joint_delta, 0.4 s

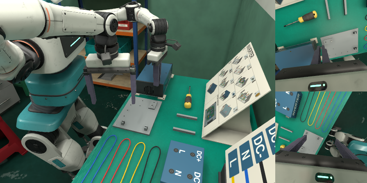R joints 142 45 -126 129 -59 73 -27, 328 -186 189, 0 0 -100, -100 -7 0, 128. L joints 95 20 -92 89 -86 90 48, 478 59 113, 0 0 -100, -34 -94 0, 8. Torso joints 323. Base. Camera 474 -690 579, -10 82 -57, 99 10 -3

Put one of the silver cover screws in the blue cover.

R500499500500500500500500 L520559500492518520813493 B500500500
